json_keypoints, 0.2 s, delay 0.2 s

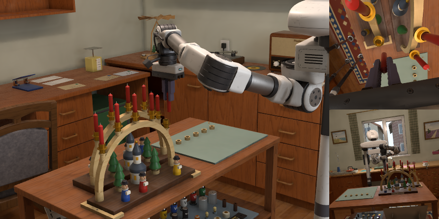R 680 91 279, 0 0 -100, 98 -18 0, 13. Base. Camera -143 1484 706, 50 -82 -28, -86 -51 -3
{"arm": {"points": [680.3, 91.3, 399.0, 663.9, 94.1, 279.1, 696.4, 88.0, 279.0]}, "base": [0.0, 0.0, 0.000]}

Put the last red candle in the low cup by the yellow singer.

{"arm": {"points": [676.6, 123.2, 395.0, 666.4, 125.3, 275.1, 686.0, 121.6, 275.0]}, "base": [0.1, 0.0, 0.000]}
